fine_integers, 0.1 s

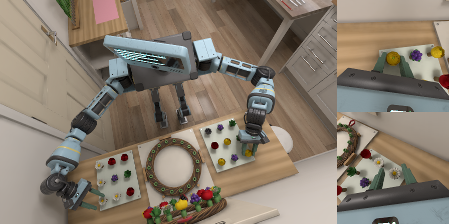R 720 -430 91, 45 54 -71, 77 -64 0, 47. L 648 320 51, 62 -16 -77, -25 -97 0, 36. Base. Camera 741 -23 910, -43 0 -90, 19 98 -10
72016,-42969,9107,-23903,-11261,-9857,4711,64789,31972,5149,28525,-3562,10378,3566,0,0,0

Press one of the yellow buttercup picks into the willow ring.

72003,-42990,9118,-23901,-11259,-9860,4711,65177,30499,8350,28525,-3567,10374,2567,-15,25,1
